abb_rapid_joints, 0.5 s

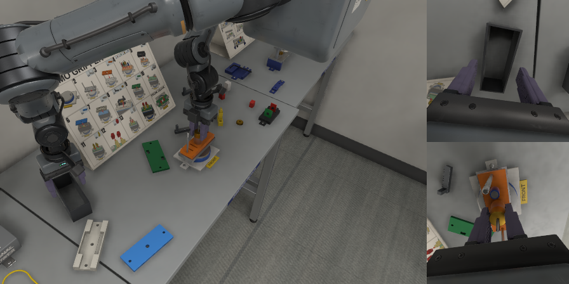R joints 60 5 -119 95 -60 -32 88, 243 -3 95, 0 0 -100, -100 0 0, 27. L joints 64 48 -115 78 -43 -9 101, 421 373 77, 1 1 -100, 33 95 1, 70. Torso joints 647. Base. Camera -190 706 858, 34 -64 -69, -84 -54 8
T_ROB_R: MoveAbsJ [59.9,5.4,-119.4,94.5,-59.8,-32.4,88.3], vmax, fine, tool0;
T_ROB_R: g_MoveTo 26.9;
T_ROB_L: MoveAbsJ [64.2,48.1,-114.8,78.1,-43.4,-8.9,101.4], vmax, fine, tool0;
T_ROB_L: g_MoveTo 70.0;
Set_torso [647.3];
Set_base [0.0,0.0,0.0];

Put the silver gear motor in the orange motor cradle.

T_ROB_R: MoveAbsJ [59.0,5.1,-120.0,92.7,-58.3,-32.5,86.7], vmax, fine, tool0;
T_ROB_R: g_MoveTo 18.5;
Set_base [0.1,0.0,0.0];
